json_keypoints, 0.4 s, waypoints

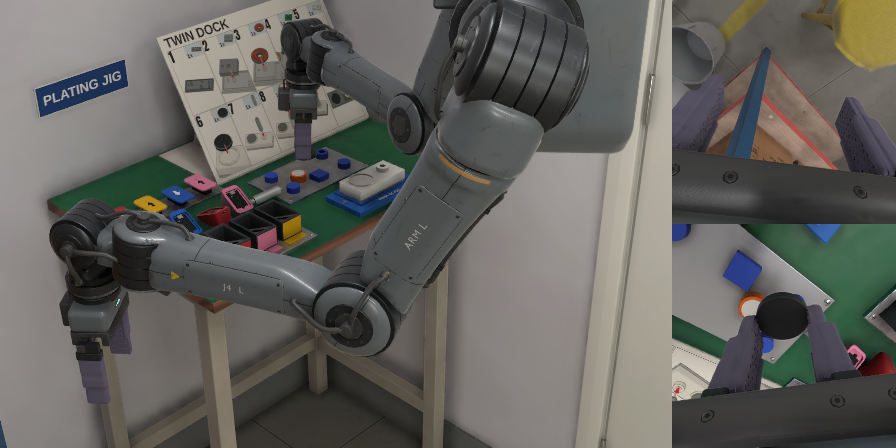R 369 -586 907, 5 8 -100, -15 99 8, 39. L 540 103 919, 0 0 -100, 0 100 0, 94. Base. Camera 111 1174 1783, 10 -86 -51, -99 -10 -3
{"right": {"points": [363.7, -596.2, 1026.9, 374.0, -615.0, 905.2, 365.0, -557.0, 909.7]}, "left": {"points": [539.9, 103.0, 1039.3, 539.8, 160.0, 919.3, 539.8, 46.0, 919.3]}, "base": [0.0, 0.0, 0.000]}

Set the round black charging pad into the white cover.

{"right": {"points": [293.0, -573.6, 1027.5, 315.2, -583.9, 907.5, 287.1, -543.6, 908.9]}, "left": {"points": [540.0, 102.8, 1039.3, 540.0, 159.8, 919.3, 540.0, 45.8, 919.3]}, "base": [-0.2, -0.1, 0.000]}
